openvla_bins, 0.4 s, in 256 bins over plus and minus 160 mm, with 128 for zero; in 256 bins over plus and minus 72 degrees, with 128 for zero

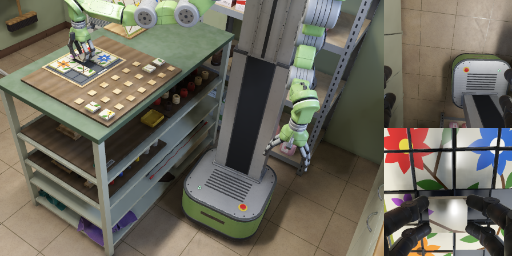R -504 -332 1802, -8 75 66, 84 41 -36, 41, tips 18 -28 146, 18 29 146, -18 29 146, -18 -29 146. L 342 107 1418, -8 75 66, -88 -36 30, 126, tips 18 74 147, 18 -74 147, -18 -74 147, -18 74 147. Base. Camera 1034, 8 -75 -66

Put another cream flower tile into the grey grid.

127 136 135 128 128 129 54 128 122 130 128 137 131 128 137 131 128 119 131 128 128 128 128 128 128 255 128 128 128 128 128 128 128 128 128 128 128 128 128 128 128
